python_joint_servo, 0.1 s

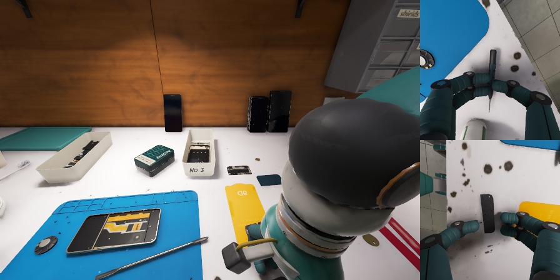R joints 79 45 -96 124 -120 71 -92, 294 -96 754, 2 1 -100, 97 25 2, 31, tips 0 -25 130, 12 23 131, -12 23 131. L joints 55 91 -82 124 -113 52 -166, 298 374 756, 2 -1 -100, -76 65 -2, 2, tips 0 12 130, 12 -8 131, -12 -8 131. Torso joints 470. Base. Head -1 29. Camera 199 -1 1047, 88 -1 -48, -1 -100 0
right.servo_j([1.383, 0.782, -1.683, 2.166, -2.096, 1.239, -1.599])
right.gripper.move(0.031)
right.move_thumb(0.000, -0.025, 0.130)
right.move_index(0.012, 0.023, 0.131)
right.move_middle(-0.012, 0.023, 0.131)
left.servo_j([0.955, 1.592, -1.439, 2.167, -1.972, 0.914, -2.892])
left.gripper.move(0.002)
left.move_thumb(0.000, 0.012, 0.130)
left.move_index(0.012, -0.008, 0.131)
left.move_middle(-0.012, -0.008, 0.131)
torso.move(0.470)
base.move(0.000, 0.000, 0.000)
head.move(-0.010, 0.498)

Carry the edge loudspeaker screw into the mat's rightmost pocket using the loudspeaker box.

right.servo_j([1.380, 0.780, -1.685, 2.162, -2.100, 1.237, -1.600])
left.gripper.move(0.000)
left.move_thumb(0.000, 0.007, 0.127)
left.move_index(0.012, -0.003, 0.128)
left.move_middle(-0.012, -0.003, 0.128)
head.move(-0.010, 0.495)
